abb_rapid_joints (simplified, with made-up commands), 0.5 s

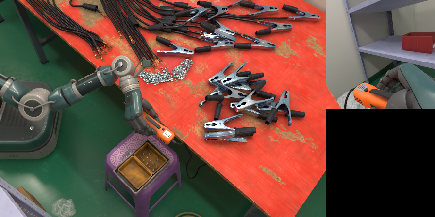R joints 59 22 -35 64 -26 -96 125, 745 -367 748, 67 -40 -63, -34 -91 22, 32, tips 15 24 124, 20 73 126, 4 69 126, -13 64 122, -28 67 109. Torso joints 399. Camera 723 -833 1620, 5 52 -85, 100 -2 4
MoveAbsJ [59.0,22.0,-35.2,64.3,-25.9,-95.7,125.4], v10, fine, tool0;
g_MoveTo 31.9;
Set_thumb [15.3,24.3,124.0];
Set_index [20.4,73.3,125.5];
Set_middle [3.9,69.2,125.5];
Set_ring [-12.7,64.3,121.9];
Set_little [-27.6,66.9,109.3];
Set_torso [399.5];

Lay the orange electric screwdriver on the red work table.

MoveAbsJ [63.1,18.5,-36.4,59.8,-27.0,-95.3,124.0], v80, fine, tool0;
g_MoveTo 16.8;
Set_thumb [19.7,55.5,112.8];
Set_index [19.9,52.5,119.8];
Set_middle [4.6,57.6,121.4];
Set_ring [-12.7,64.9,121.8];
Set_little [-27.5,66.7,109.3];
